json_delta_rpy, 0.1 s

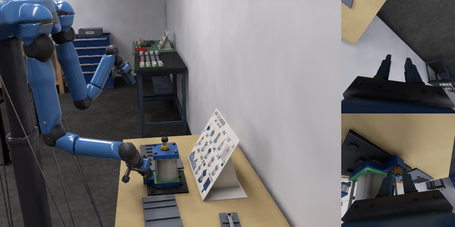R 461 -169 56, 30 57 -76, -88 47 1, 25. L 382 468 334, 39 34 -86, -64 77 0, 37. Base. Camera 504 -1656 843, 5 95 -32, 100 -6 -3

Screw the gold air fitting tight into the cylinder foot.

{"right": {"grip": 0.17}}
